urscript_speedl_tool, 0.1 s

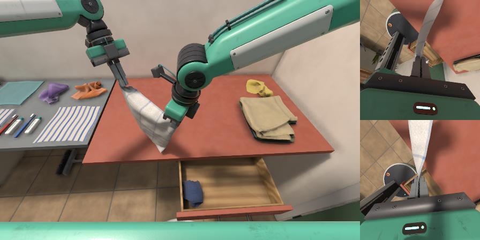R -17 350 297, -22 97 10, 43 0 90, 2. L -193 283 425, 30 90 -31, 73 -1 69, 2. Base. Head 0 48. Camera 1444, 0 75 67, 100 0 0

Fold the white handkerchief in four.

speedl(in_tool([-0.014, -0.046, -0.072, -0.09, -0.16, 0.35]), a=5) # right
rq_move(255) # right
speedl(in_tool([0.021, -0.048, 0.049, -0.16, -0.03, -0.41]), a=5) # left
rq_move(255) # left
set_base([0.000, 0.000, 0.00])
set_head([0.00, 0.00])
